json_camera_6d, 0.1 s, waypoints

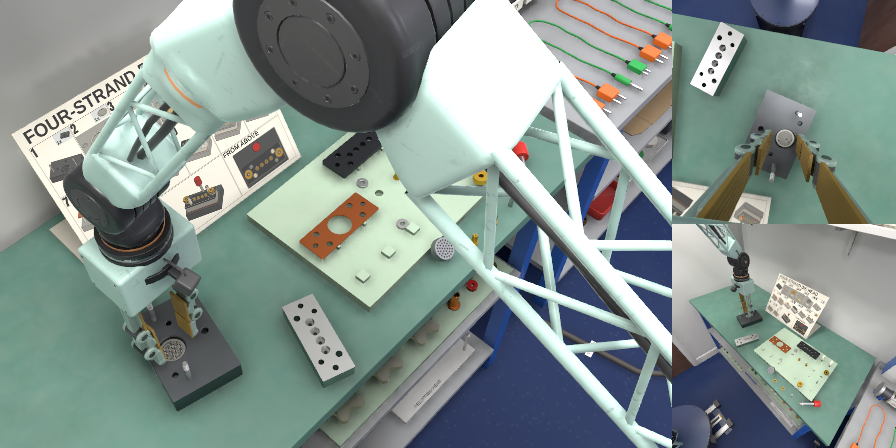R -241 161 1096, 0 61 79, -66 59 -46, 49. Camera 1041, 0 -61 -79
{"arm": {"position": [-0.241, 0.161, 1.096], "rotation": [0.750, 0.526, -0.400, -0.661, 0.593, -0.460], "gripper": 0.049}}

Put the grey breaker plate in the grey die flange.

{"arm": {"position": [-0.211, 0.141, 1.086], "rotation": [0.751, 0.523, -0.404, -0.660, 0.591, -0.463], "gripper": 0.049}}
